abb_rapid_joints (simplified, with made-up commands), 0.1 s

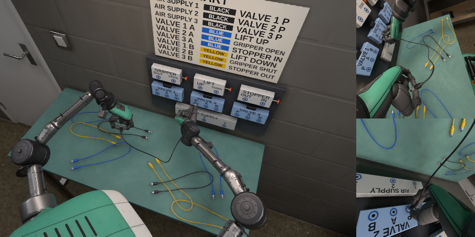R joints 126 29 -113 89 61 -35 -77, 728 -49 230, 100 -2 -1, 0 58 -81, 11, tips 15 35 124, 24 63 125, 6 59 125, -10 41 66, -21 39 60. L joints 112 49 -76 83 108 -96 -19, 531 212 221, -24 20 -95, -46 84 30, 1, tips 17 -35 106, 19 -57 107, 7 -45 63, -10 -43 56, -22 -42 51. Torso joints 178. Base. Camera 52 -222 1104, 56 20 -80, 33 -94 -1
T_ROB_R: MoveAbsJ [126.2,29.5,-112.6,89.2,61.2,-35.4,-76.9], v10, fine, tool0;
T_ROB_R: g_MoveTo 10.9;
T_ROB_R: Set_thumb [14.7,35.0,124.1];
T_ROB_R: Set_index [23.6,62.8,124.9];
T_ROB_R: Set_middle [5.9,59.0,125.3];
T_ROB_R: Set_ring [-9.6,40.6,65.6];
T_ROB_R: Set_little [-21.3,39.5,59.6];
T_ROB_L: MoveAbsJ [111.9,48.9,-76.2,83.3,107.5,-95.6,-18.7], v10, fine, tool0;
T_ROB_L: g_MoveTo 1.1;
T_ROB_L: Set_thumb [17.4,-34.9,105.9];
T_ROB_L: Set_index [19.4,-57.2,106.8];
T_ROB_L: Set_middle [6.6,-44.8,62.9];
T_ROB_L: Set_ring [-9.9,-43.1,55.7];
T_ROB_L: Set_little [-21.8,-41.9,50.9];
Set_torso [177.6];
Set_base [0.0,0.0,0.0];

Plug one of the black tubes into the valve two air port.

T_ROB_R: g_MoveTo 5.9;
T_ROB_R: Set_thumb [14.7,39.0,124.1];
T_ROB_R: Set_index [23.6,63.8,124.9];
T_ROB_R: Set_middle [5.9,54.0,125.3];
T_ROB_R: Set_ring [-9.7,40.6,65.8];
T_ROB_R: Set_little [-21.0,39.1,58.8];
T_ROB_L: g_MoveTo 0.0;
T_ROB_L: Set_thumb [18.5,-42.1,102.8];
T_ROB_L: Set_index [20.4,-49.4,102.3];
T_ROB_L: Set_middle [6.6,-44.8,63.0];
T_ROB_L: Set_ring [-10.0,-42.5,55.9];
T_ROB_L: Set_little [-21.3,-41.4,51.2];
Set_base [0.0,-0.1,0.0];
